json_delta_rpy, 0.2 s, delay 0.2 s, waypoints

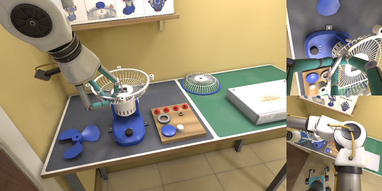R 569 -67 175, 26 -35 -90, 51 -74 44, 0, tips 0 -7 196, 3 1 199, -3 3 198. Base. Camera 182 62 454, 69 -45 -57, -59 -80 -8

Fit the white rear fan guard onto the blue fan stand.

{"arm": {"position": {"x": -0.6, "y": 0.2, "z": -13.7}, "rotation": {"roll": 0.3, "pitch": 0.0, "yaw": 0.0}, "grip": 0.54, "thumb": {"thumb_x": 0.0, "thumb_y": 44.3, "thumb_z": -25.5}, "index": {"index_x": -56.9, "index_y": -33.1, "index_z": -48.7}, "middle": {"middle_x": 54.3, "middle_y": -32.7, "middle_z": -45.9}}, "base": {"forward": -0.1, "left": 0.7, "turn_left": 0.0}}
